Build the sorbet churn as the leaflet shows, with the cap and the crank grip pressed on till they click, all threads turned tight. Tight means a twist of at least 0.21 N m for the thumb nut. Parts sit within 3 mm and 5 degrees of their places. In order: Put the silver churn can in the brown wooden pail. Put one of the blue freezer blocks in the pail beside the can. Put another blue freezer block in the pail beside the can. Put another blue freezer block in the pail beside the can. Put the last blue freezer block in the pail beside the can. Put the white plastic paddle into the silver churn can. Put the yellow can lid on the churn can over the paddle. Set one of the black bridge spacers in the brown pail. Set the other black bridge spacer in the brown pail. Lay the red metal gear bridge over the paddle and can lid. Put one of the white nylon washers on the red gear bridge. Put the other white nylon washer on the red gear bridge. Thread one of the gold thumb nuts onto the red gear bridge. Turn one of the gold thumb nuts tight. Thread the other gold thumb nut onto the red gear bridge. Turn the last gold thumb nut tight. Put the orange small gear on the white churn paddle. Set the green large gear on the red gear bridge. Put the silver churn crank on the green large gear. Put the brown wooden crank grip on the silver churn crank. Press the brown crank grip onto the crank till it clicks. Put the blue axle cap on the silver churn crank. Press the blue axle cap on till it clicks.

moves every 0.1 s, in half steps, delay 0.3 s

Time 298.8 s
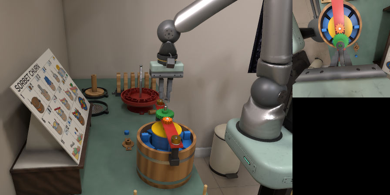C525 R517599452500600500401500488015e594493446

R500520500
R500518500
R500514500
R500508500
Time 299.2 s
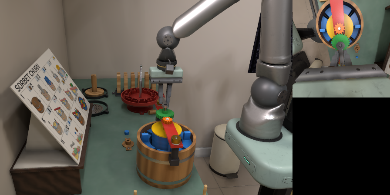C525 R517604452500600500401500489015e591494445

hold
hold
R500502500500500500521
hold
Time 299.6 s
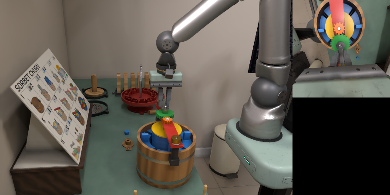C525 R517607452500600499401500489015e589494444

hold
hold
hold
hold
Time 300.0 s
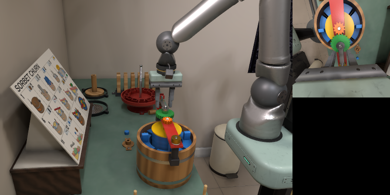C525 R517607452500600499401500489036e589494444

R500478500
R501454501500500500526
R503438508503498500500
R503438523504496501500
R507478555507492501500
R512524588514486503500
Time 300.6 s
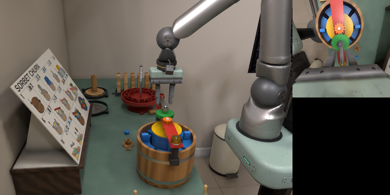C525 R517602452500600499401500489043e592494445

R510548598521480504500
R513550598523476506500
R513552598523476506500
R510554598521478507500
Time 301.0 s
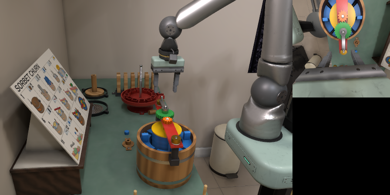C525 R518597464498600506402499482062e597493448

R510554595520478508500
R510554595520480508500
R508556595518480510500
R506558593520478511500
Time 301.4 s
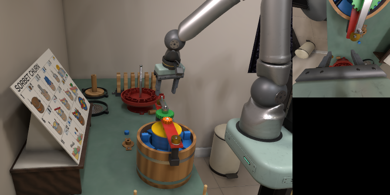C525 R521609485492597521406500465062e591494448

R503560593521478513500
R501560591521476513500
R495564588517478511500
R491568583513484510500
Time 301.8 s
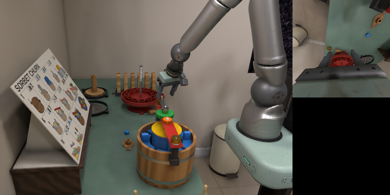C525 R523621506481593532413499450062e579497450

R485572572511486508500
R479570558511486508500
R478556540507490507500
R480538523
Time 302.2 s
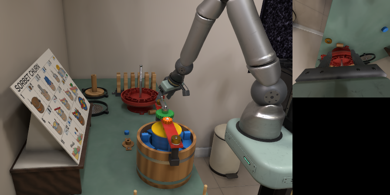C525 R522635525468586540422500437062e563505465

R490518510
hold
hold
R492518509
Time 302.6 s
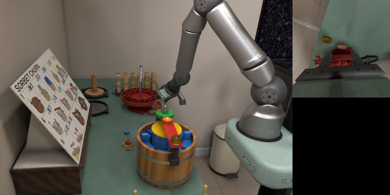C525 R518647535461582542427500432062e551516475

R480538517
R473550524
R475550526
R480542523
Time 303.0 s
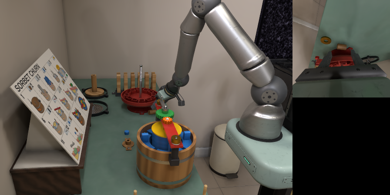C525 R517650536461582542427500432062e549519476

R487528516
R494512506
hold
R500500500
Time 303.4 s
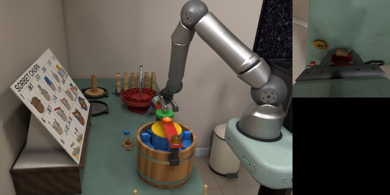C525 R511660541461582542427500432062e542529482

R501500501500500500460
R500500500500500500460
R500500500500500500460
R500500500500500500490
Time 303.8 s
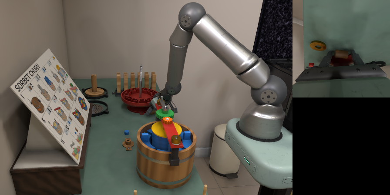C525 R511662542461582542427500432062e541530483

R500500500500500500490
R500500500500500500490
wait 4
R501492487500504500500
R500486475500508500500
R480488469500522500500
